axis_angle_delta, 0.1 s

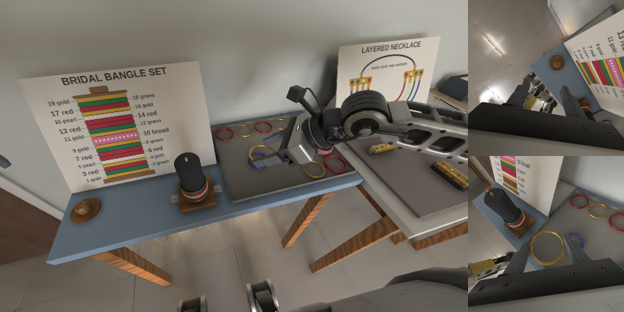R 395 -147 135, 40 58 -71, 82 -57 0, 67. L 357 354 227, 0 0 -100, 70 -71 0, 60. Base. Head -11 48. Camera 117 -16 452, 65 -13 -75, -20 -98 0

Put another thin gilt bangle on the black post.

right position: -0.1 4.6 1.9; rotation: 0.00 0.00 1.00 8.5; gripper: 6.2
left position: 0.0 0.0 0.0
base: 0.0 0.0 0.0
